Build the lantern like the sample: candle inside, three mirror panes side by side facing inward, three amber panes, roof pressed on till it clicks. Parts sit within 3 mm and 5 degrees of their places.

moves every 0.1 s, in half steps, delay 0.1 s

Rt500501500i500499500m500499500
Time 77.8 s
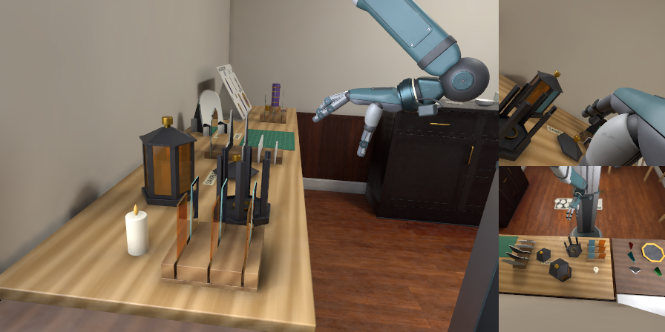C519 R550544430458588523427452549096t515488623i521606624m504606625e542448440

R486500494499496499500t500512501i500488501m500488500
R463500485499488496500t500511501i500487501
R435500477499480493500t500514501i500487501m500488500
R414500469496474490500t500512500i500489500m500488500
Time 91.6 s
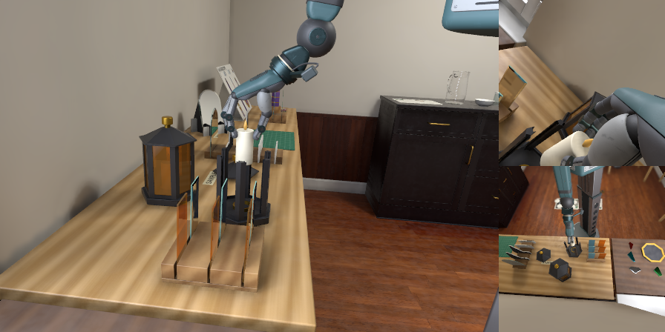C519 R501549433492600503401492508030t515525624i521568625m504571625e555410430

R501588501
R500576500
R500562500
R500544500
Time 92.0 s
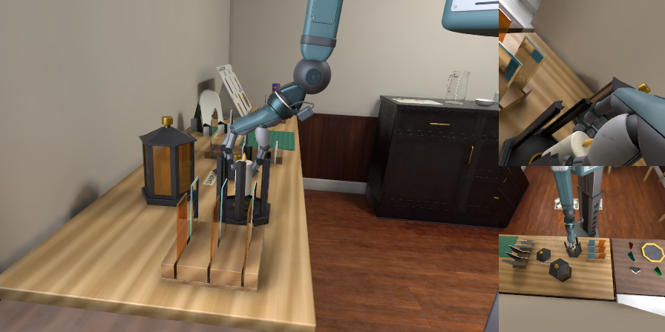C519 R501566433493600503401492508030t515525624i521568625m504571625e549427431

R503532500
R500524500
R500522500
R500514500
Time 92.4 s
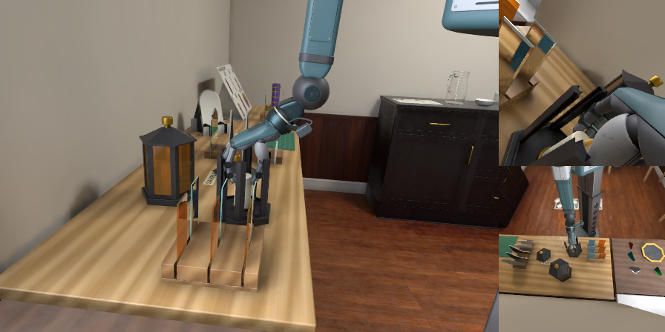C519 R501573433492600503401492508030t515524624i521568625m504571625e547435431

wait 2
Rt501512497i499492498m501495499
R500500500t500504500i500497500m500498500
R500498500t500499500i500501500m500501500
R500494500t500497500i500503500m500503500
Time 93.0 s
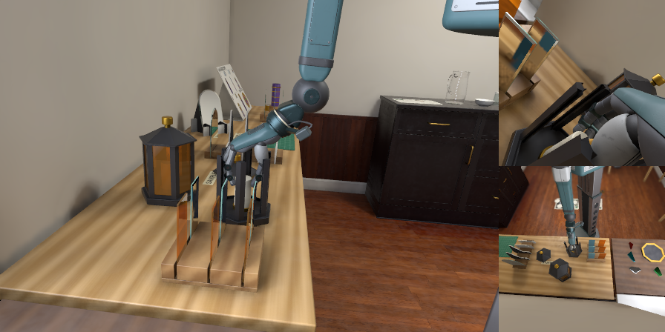C519 R501574433492600503401492508031t515523624i521569625m504571625e547436431

R500478500t500497500i500504500m500504500
R500454500
R501430501i500502500m500501500
R501414499t500498500i500502500
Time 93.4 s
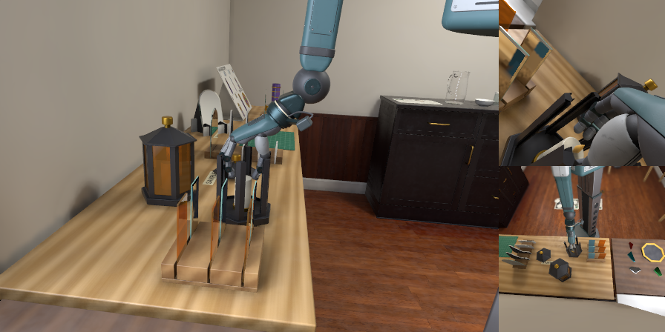C519 R501567433492600503401492508038t515520624i521573625m504575625e548432431

R503410486497500500500i500502500m500501500
R506420469494500500500t500498500i500502500
R509452441487502498500
R511484417483502497500i500501500
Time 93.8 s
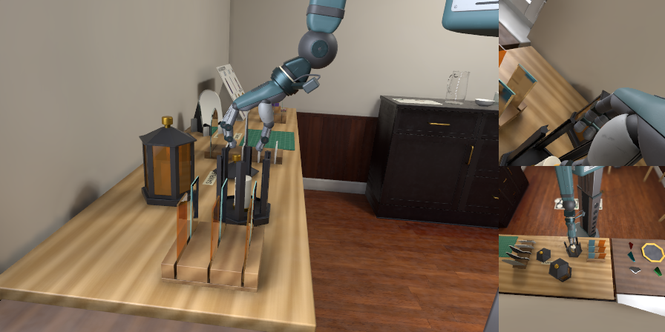C519 R502550428492600500401492508041t515519624i521575625m504576625e552415429

R512500404480502497500
R514504400480502497500
R515504404483500497500
R512504412483500497500
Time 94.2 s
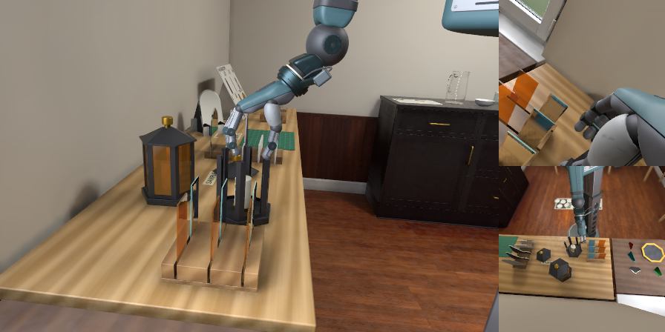C519 R504550408494599487401495510042t515518624i521575625m504576625e553413418

R511512434487502498500
R506520458492500497500
R503516480496500499500
hold
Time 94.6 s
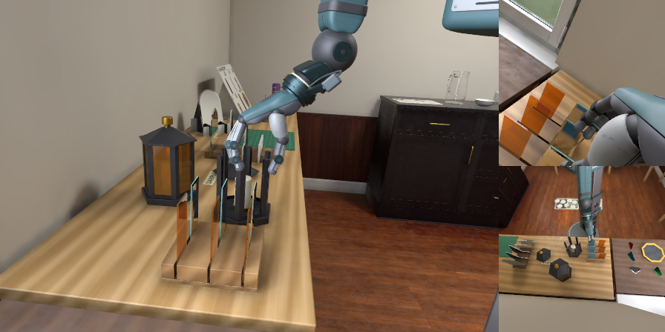C519 R506553396496598479401498511042t515518624i521575625m504576625e553415410

hold
hold
R499520499t500505500i500496500m500496500
R499540499
R501550499i500496500m500496500
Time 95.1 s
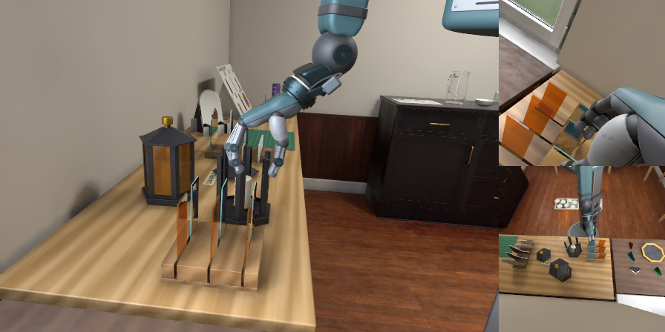C519 R506554396495598479401498511041t515519624i521575625m504575625e552417409

R500544497t500504500i500496500m500496500
R501526499t500503500i500496500m500496500
R500508500t500503500i500496500m500496500
Rt500503500i500496500m500496500
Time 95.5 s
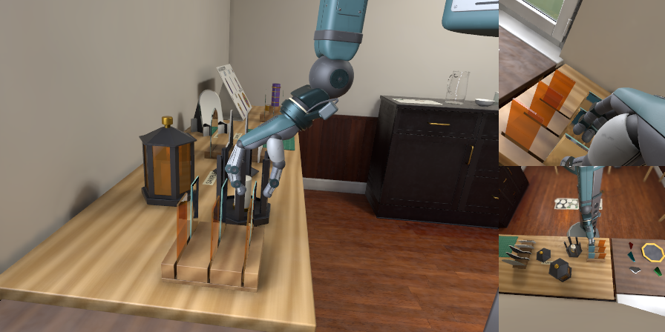C519 R506563395496598479401498511030t515524624i521569625m504569625e550425409

Rt500504500i500496500m500496500
Ri500496500m500496500
Rt500504500i500496500m500496500
Rt500504500i500496500m500496500
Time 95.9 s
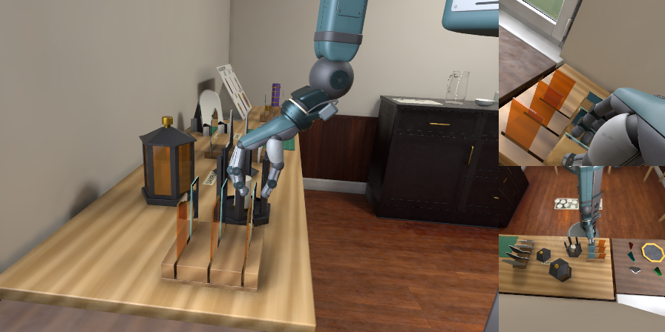C519 R506563395496598479401498511020t515528624i521564625m504564625e550426409

Rt500504500i500495500m500496500
Rt500504500i500495500m500496500
Rt500504500i500495500m500496500
Rt500504500i500495500m500496500
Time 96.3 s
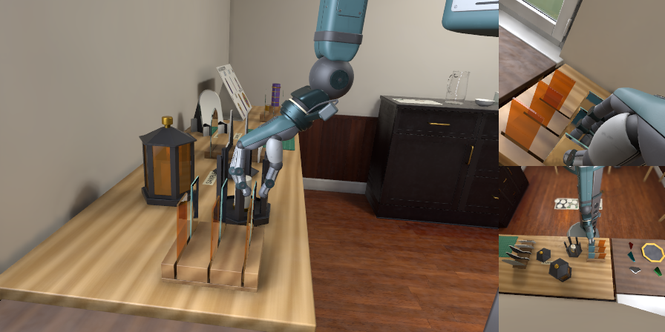C519 R506563395496598479401498511012t515533624i521559625m504560625e550426409

Rt500504500i500495500m500496500
Rt500504500i500495500m500495500
Rt500504500i500496500m500495500
R501496501t500501500i500499500m500498500
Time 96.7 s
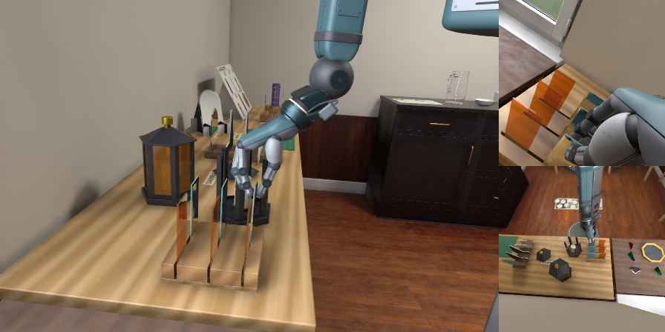C519 R506563395496598479401498511002t516537624i521554626m504555625e550426409

R501480501t501517493i499488494m501496497
R500462500t504534482i498477488m501491494
R501446499t507544471i497470481m501486491
R501434499t507542473
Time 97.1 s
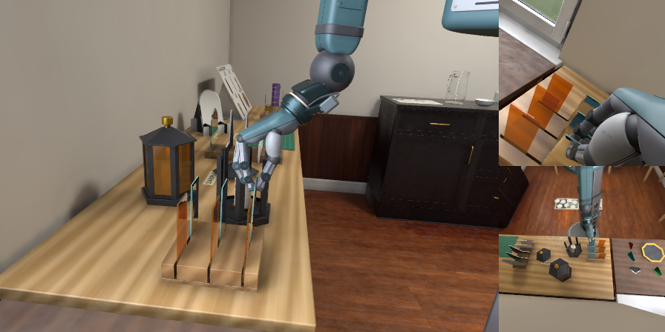C519 R506559395495598479401498511000t516540624i521552625m504553624e551422409

R500420500i497469481m501485492
R500406500
R500396500
R501396496
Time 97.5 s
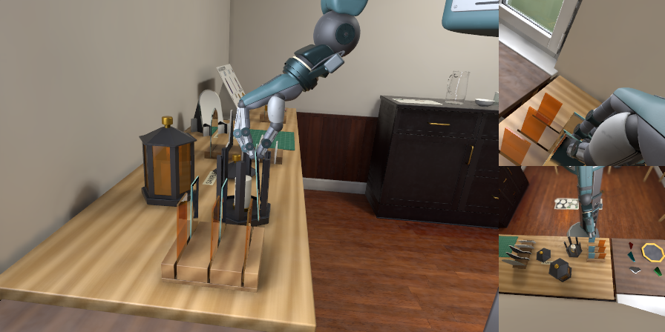C519 R506540395495598479401498511000t515541623i521552625m502552624e560402410

R502406482500496503500
R503424466500492506500
R505456456499490507500
R505484453499490507500
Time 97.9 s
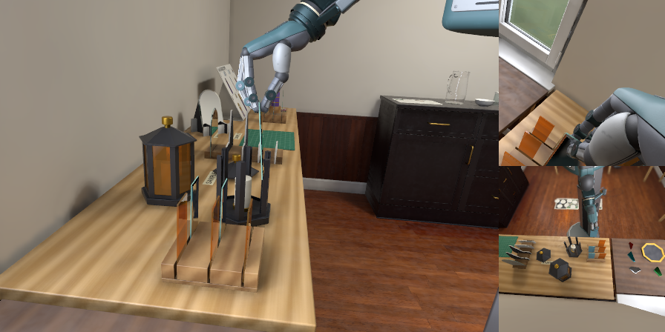C519 R506523392494597478400495508000t515541623i521552625m502552624e568391410

R503498469
hold
hold
R501500499
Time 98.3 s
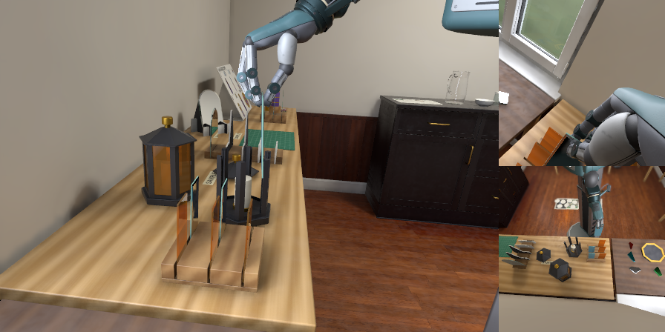C519 R507521386492597477400492504000t515541623i521552625m502552624e569390407

B501500499
B509500493
R500500500500500500500 B524500483
B539499470
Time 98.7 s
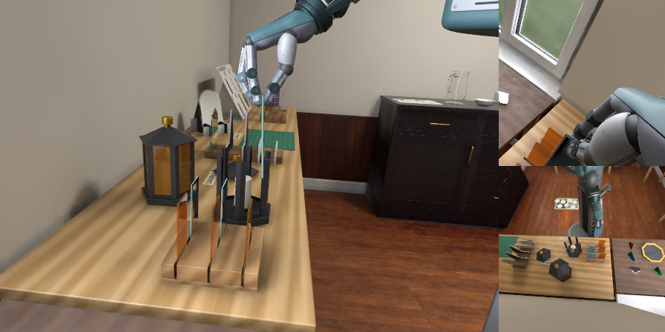C519 R506521387492597477400492504000t515541623i521552625m502552624e568390408

R496502510 B550498461
R497500506 B554498459
B551498464
B541499470
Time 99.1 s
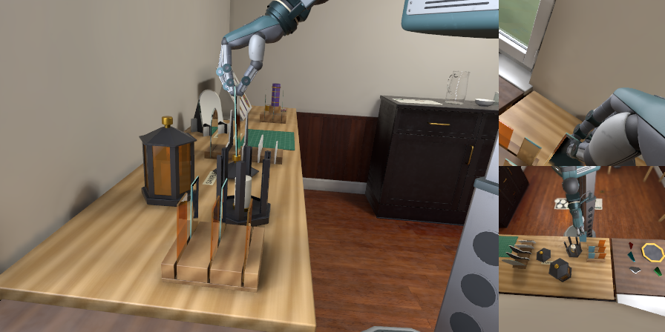C519 R494521417490597478401493514000t515541623i521552625m502552624e559390432

R503498497 B526499481
R503498494
hold
hold
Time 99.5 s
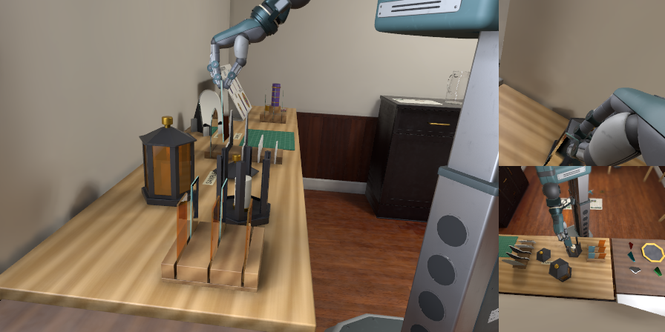C519 R488521437488597478402493520000t515541623i521552625m502552624e554390447

hold
hold
Rt506541474i497469480m503485491
hold
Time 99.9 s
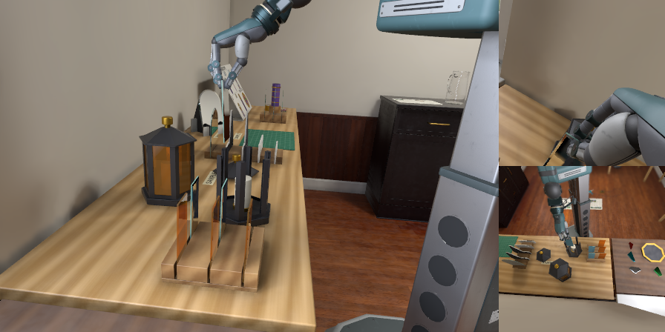C519 R489521436488597479402493520000t515541623i521552625m502552624e554390447

hold
hold
R499504499504496501500
R496508493507490504500
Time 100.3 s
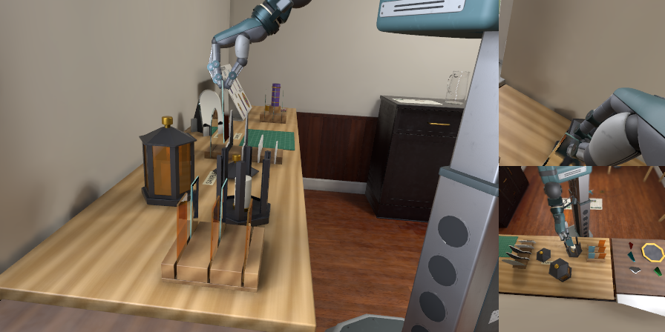C519 R489521435488597479402493520000t515541623i521551625m505552625e554390447

R496512490508488506500
R494514491508488506500
R497518494506492503500
R499518496504494501500
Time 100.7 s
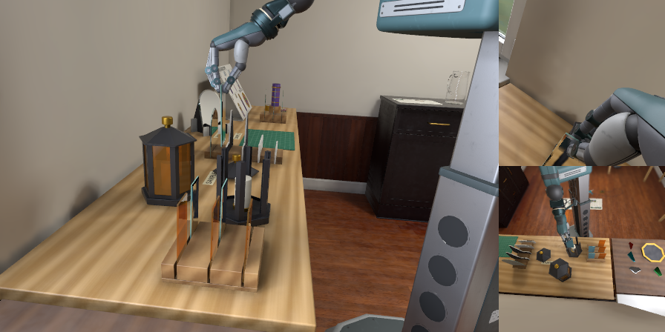C519 R488523434487598483401488512000t515541623i521551625m505552625e552392446

R500516497
R500514500
R500508497
R503504494
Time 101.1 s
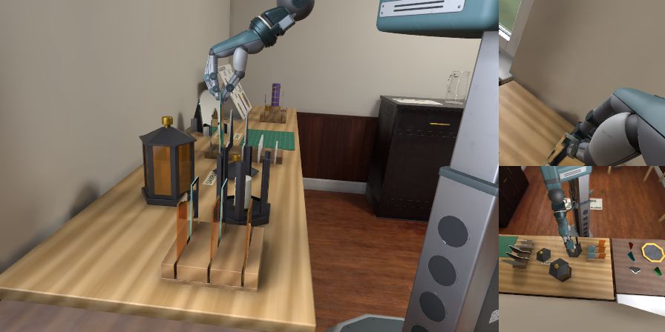C519 R487527434486598485401488509000t515541623i521551625m505552625e550395445

R503502492500498500500
R501502493
R501504496
R503508500
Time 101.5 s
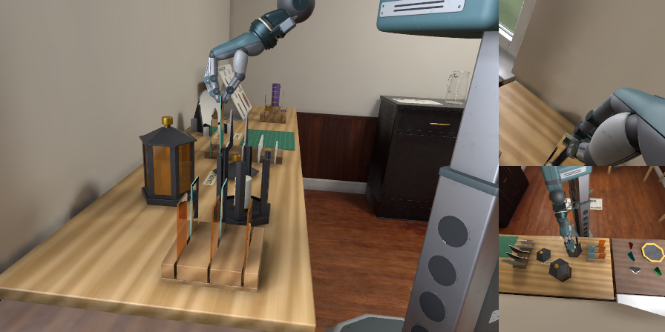C519 R488528432487598485401488508000t515541623i521551625m505552625e549396444

R501510504499502501500
R499510507497504500500
R500506506497504500500
hold
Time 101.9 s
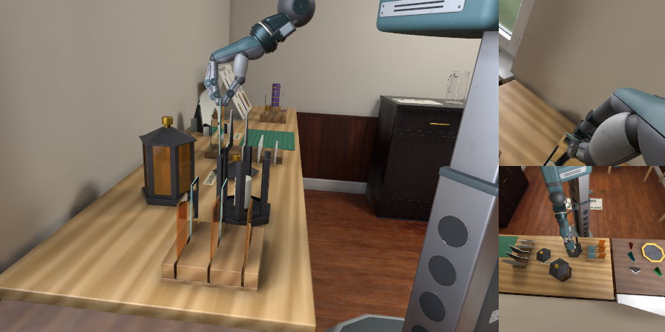C519 R488530433486598484401487509000t515541623i521552625m505552624e548398445

hold
hold
R500522503497502500500
R501546504496504501500
